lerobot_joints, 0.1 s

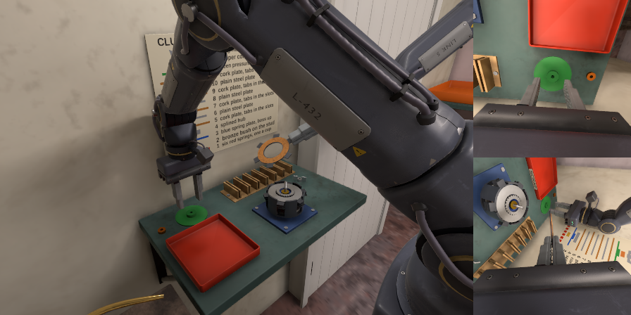R joints -2 36 28 119 135 12 -107, 444 106 184, 37 79 -48, -4 53 84, 2. L joints 18 42 5 80 -28 56 10, 536 349 51, 0 -1 -100, -15 99 -1, 41. Torso joints 471. Base. Camera 19 495 408, 79 -43 -43, -49 -87 -4
{"right_j1.pos": -2.3, "right_j2.pos": 36.3, "right_j3.pos": 28.3, "right_j4.pos": 119.0, "right_j5.pos": 135.0, "right_j6.pos": 11.6, "right_j7.pos": -107.4, "right_grip.pos": 2, "left_j1.pos": 18.2, "left_j2.pos": 41.9, "left_j3.pos": 5.3, "left_j4.pos": 80.2, "left_j5.pos": -27.7, "left_j6.pos": 55.8, "left_j7.pos": 9.5, "left_grip.pos": 37, "t1.pos": 470.7, "forward.pos": 0.0, "left.pos": 0.0, "turn_left.pos": 0.0}

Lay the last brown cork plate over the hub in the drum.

{"right_j1.pos": 3.6, "right_j2.pos": 41.3, "right_j3.pos": 29.0, "right_j4.pos": 124.0, "right_j5.pos": 134.9, "right_j6.pos": 25.0, "right_j7.pos": -110.3, "right_grip.pos": 0, "left_j1.pos": 18.2, "left_j2.pos": 41.9, "left_j3.pos": 5.2, "left_j4.pos": 80.2, "left_j5.pos": -27.7, "left_j6.pos": 55.9, "left_j7.pos": 9.5, "left_grip.pos": 37, "t1.pos": 470.6, "forward.pos": -0.2, "left.pos": -0.1, "turn_left.pos": 0.0}
